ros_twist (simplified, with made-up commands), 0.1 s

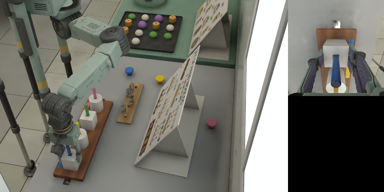R 420 -568 67, 1 0 -100, -100 0 -1, 49. Base. Camera 857 -1255 1081, -17 70 -69, 98 21 -2

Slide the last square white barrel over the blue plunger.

twist: {linear: {x: 0.005, y: 0.003, z: -0.008}, angular: {x: 0.00, y: 0.00, z: 0.00}}
gripper: {position: 0.063}
cmd_vel: {linear: {x: 0.000, y: 0.000}, angular: {z: 0.00}}
